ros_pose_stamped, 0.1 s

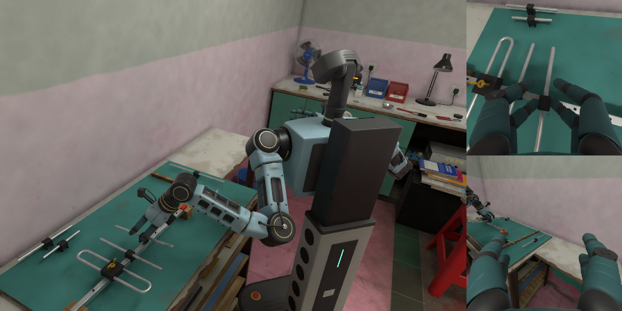R 384 -80 279, 19 98 -7, 98 -18 12, 112, tips 19 -66 131, 19 66 131, -19 66 131, -19 -66 131. L 9 641 105, 21 55 -81, 86 -50 -12, 26, tips 19 21 131, 19 -21 131, -19 -15 130, -19 16 131. Base. Camera -793 677 804, 82 -32 -47, -32 -94 9
right_pose: {position: {x: 0.3843, y: -0.0798, z: 0.2788}, orientation: {x: -0.535, y: -0.499, z: -0.550, w: 0.403}}
right_gripper: {position: 0.1117}
right_thumb: {thumb_x: 0.0186, thumb_y: -0.0658, thumb_z: 0.1312}
right_index: {index_x: 0.0186, index_y: 0.0657, index_z: 0.1312}
right_middle: {middle_x: -0.0186, middle_y: 0.0657, middle_z: 0.1312}
right_ring: {ring_x: -0.0186, ring_y: -0.0657, ring_z: 0.1312}
left_pose: {position: {x: 0.0091, y: 0.6410, z: 0.1049}, orientation: {x: -0.834, y: -0.457, z: -0.237, w: 0.199}}
left_gripper: {position: 0.0260}
left_thumb: {thumb_x: 0.0186, thumb_y: 0.0209, thumb_z: 0.1307}
left_index: {index_x: 0.0186, index_y: -0.0213, index_z: 0.1311}
left_middle: {middle_x: -0.0186, middle_y: -0.0152, middle_z: 0.1304}
left_ring: {ring_x: -0.0186, ring_y: 0.0162, ring_z: 0.1310}
base: {forward: 0.0000, left: 0.0000, turn_left: 0.000}

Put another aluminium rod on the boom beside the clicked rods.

right_pose: {position: {x: 0.3842, y: -0.0799, z: 0.2788}, orientation: {x: -0.535, y: -0.499, z: -0.550, w: 0.403}}
left_pose: {position: {x: 0.0094, y: 0.6410, z: 0.1037}, orientation: {x: -0.840, y: -0.448, z: -0.241, w: 0.192}}
left_gripper: {position: 0.0266}
left_thumb: {thumb_x: 0.0186, thumb_y: 0.0211, thumb_z: 0.1307}
left_index: {index_x: 0.0186, index_y: -0.0220, index_z: 0.1311}
left_middle: {middle_x: -0.0186, middle_y: 0.0007, middle_z: 0.1239}
left_ring: {ring_x: -0.0186, ring_y: -0.0005, ring_z: 0.1241}
